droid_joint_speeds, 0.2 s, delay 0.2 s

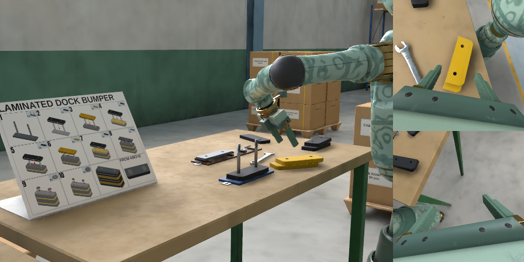R joints -28 70 44 107 -108 87 -64, 408 -482 147, 44 37 -82, 64 -77 0, 110. L joints 84 79 -94 117 -89 81 -101, 346 279 91, -19 -52 -83, -95 30 3, 78. Torso joints 328. Base. Camera -619 1566 403, 73 -66 -17, -67 -74 0

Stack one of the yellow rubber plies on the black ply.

[0.00, 0.00, 0.00, 0.00, 0.00, 0.00, 0.00, 0.00, 0.00, 0.00, 0.00, 0.00, 0.00, 0.00, 0.00, 0.29, 0.000, 0.000, 0.000, 0.00]
